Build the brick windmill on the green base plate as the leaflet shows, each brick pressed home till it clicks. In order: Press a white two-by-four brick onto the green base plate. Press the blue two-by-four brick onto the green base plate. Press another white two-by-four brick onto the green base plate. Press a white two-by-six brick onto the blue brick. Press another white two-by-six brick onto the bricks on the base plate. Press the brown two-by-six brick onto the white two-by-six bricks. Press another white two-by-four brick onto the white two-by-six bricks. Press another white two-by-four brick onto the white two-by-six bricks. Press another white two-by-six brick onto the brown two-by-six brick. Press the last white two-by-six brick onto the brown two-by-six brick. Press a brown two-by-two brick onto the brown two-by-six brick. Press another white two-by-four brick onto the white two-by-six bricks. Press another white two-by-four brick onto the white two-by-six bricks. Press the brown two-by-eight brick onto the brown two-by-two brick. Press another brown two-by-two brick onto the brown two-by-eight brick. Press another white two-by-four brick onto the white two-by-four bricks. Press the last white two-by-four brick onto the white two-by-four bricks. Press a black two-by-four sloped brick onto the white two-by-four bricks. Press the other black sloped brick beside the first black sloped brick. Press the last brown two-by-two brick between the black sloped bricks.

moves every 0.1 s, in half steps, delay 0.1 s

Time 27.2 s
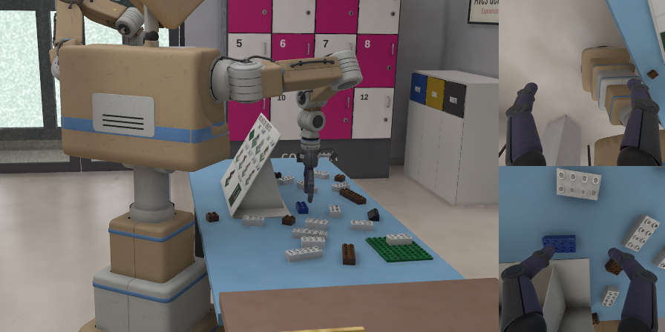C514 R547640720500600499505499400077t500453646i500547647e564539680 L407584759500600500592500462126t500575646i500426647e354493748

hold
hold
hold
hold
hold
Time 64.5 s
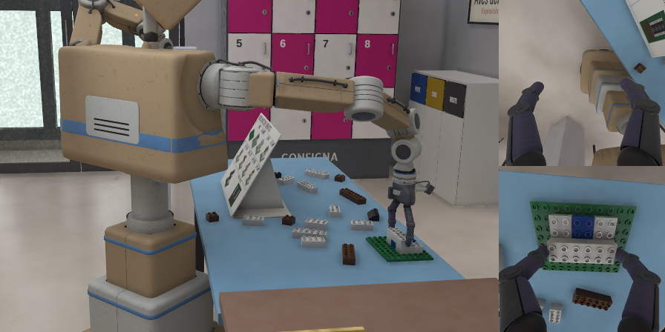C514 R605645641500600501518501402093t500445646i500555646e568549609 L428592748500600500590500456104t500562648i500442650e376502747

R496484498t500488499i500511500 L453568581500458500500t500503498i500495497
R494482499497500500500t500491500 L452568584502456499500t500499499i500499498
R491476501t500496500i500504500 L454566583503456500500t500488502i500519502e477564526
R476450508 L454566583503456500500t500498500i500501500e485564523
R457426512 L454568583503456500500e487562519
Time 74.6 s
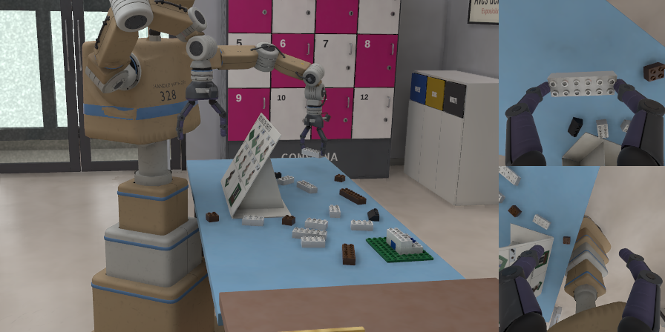C514 R469584669500600500409500458110t500437646i500563646e428499635 L567635851500600500564500423088t500553646i500449647e516543852

hold
hold
hold
B504494496
B510484489
B516473481
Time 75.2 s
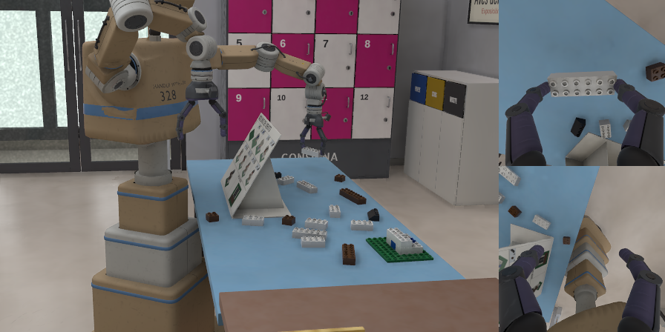C514 R469583667500600499409500459110t500437646i500563646e427499631 L568635849500600500563500422088t500553646i500449647e518543847

B521464475
B525456470
B529450466
B531446464
B532445463
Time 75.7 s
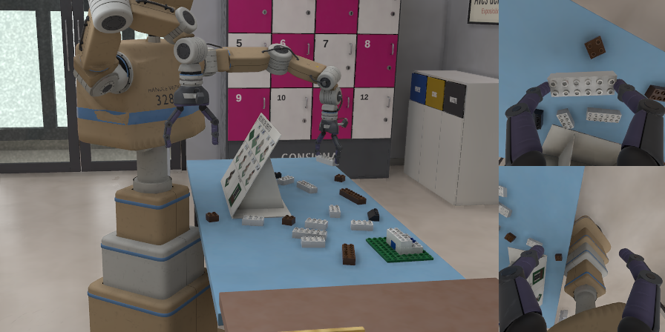C514 R462584636500600500405500469110t500437646i500563646e416499604 L580634806500600500554500416088t500553646i500449647e531543808

B531447463
B528452467
R496496505 B524458471
B520466477
L497496502 B514478484
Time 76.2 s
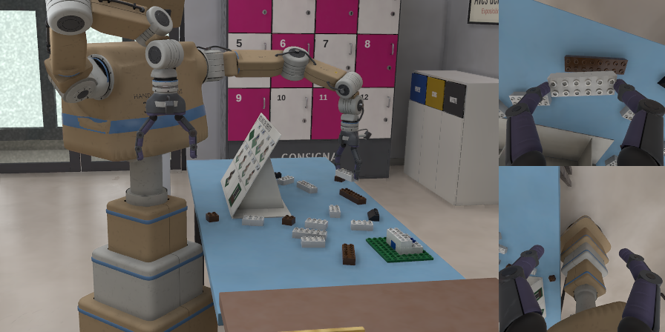C514 R452584603500600500402500480110t500437646i500563646e403499581 L588634759500600501544501410088t500553646i500449647e539543772

B507489492
L499500506497500500500 B504495496
B507495495
B514490490
B521485484
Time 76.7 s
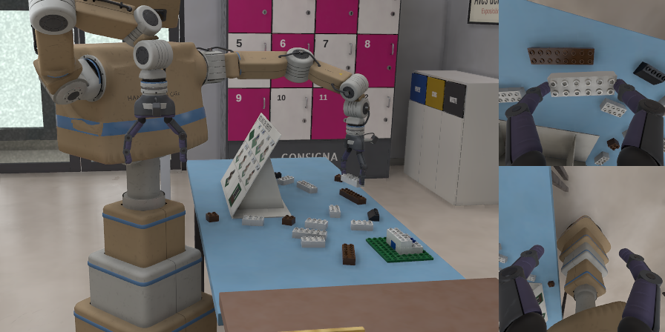C514 R448583594500600500401500484110t500437646i500563646e399499571 L591634744500600499540499409088t500553646i500449647e543543756

L497494492 B528480479
B534476475
B538473473
B540472471
B543470468
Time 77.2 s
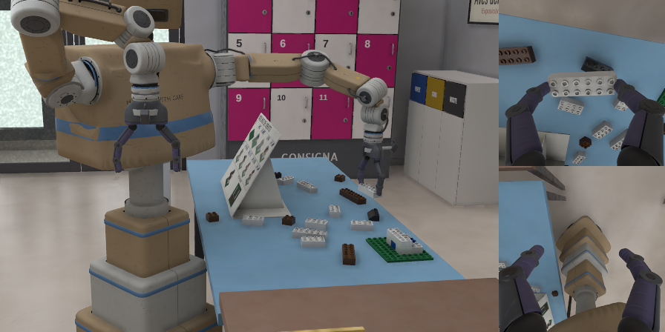C514 R446584571500600500400500493110t500437646i500563646e394499552 L601634708500600500532500405088t500553646i500449647e555543722

B542470468
B541470469
B539472471
B535474474
B530479478
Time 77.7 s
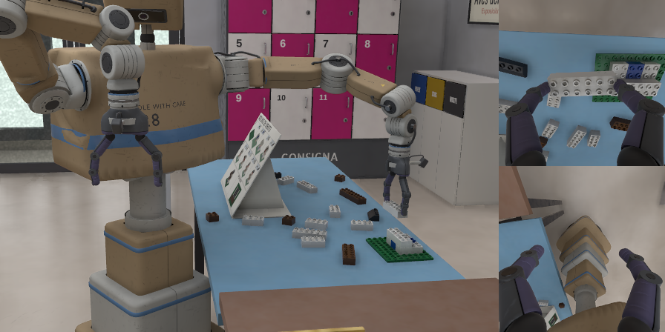C514 R439584543500600500400500505110t500437646i500563646e386499531 L609634661500600500521500402088t500553646i500449647e565543682

B525483482
B517488487
B510493492
hold
hold
